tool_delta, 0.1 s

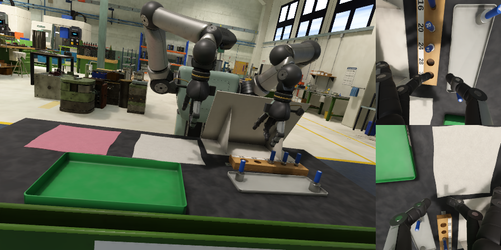R 45 197 784, -1 99 10, -11 -10 99, 30, tips 0 -25 145, 23 103 129, 0 23 147, -23 103 129. L 338 227 805, -1 100 6, 11 6 -99, 29, tips 0 24 145, 23 -98 134, 0 -23 146, -23 -99 132. Base. Camera 1231, 4 26 96, 99 -15 0

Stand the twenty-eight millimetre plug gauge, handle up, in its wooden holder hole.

R501499501500500500500t500500500i500500500m500500500r500500500 L456530499500500500501t500501500i500496496m500500500r500497497 B500500500
